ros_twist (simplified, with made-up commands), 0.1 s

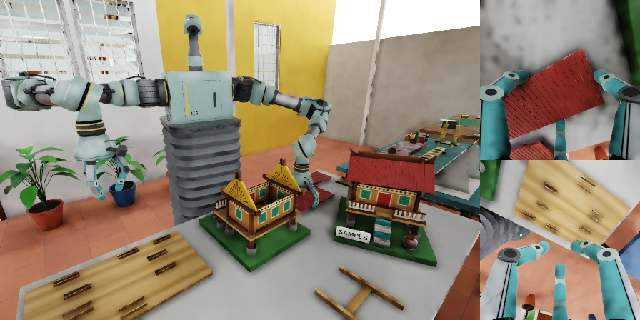R 433 -378 260, 0 1 -100, 19 -98 -1, 40, tips 0 -28 146, 24 14 147, -25 14 146. L 391 305 22, 0 0 -100, 20 -98 0, 113, tips 0 66 147, 55 -31 146, -57 -32 147. Base. Camera 1090 -295 530, -86 40 -33, 43 90 -2

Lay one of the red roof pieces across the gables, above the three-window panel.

right_twist: {linear: {x: 0.000, y: 0.000, z: 0.000}, angular: {x: 0.00, y: 0.00, z: 0.00}}
right_gripper: {position: 0.041}
right_thumb: {thumb_x: 0.000, thumb_y: 0.000, thumb_z: 0.000}
right_index: {index_x: 0.000, index_y: 0.000, index_z: 0.000}
right_middle: {middle_x: 0.000, middle_y: 0.000, middle_z: 0.000}
left_twist: {linear: {x: -0.001, y: 0.001, z: 0.082}, angular: {x: 0.00, y: 0.00, z: 0.00}}
left_gripper: {position: 0.098}
left_thumb: {thumb_x: 0.000, thumb_y: 0.000, thumb_z: 0.000}
left_index: {index_x: 0.000, index_y: 0.000, index_z: 0.000}
left_middle: {middle_x: 0.000, middle_y: 0.000, middle_z: 0.000}
cmd_vel: {linear: {x: 0.000, y: 0.000}, angular: {z: 0.00}}
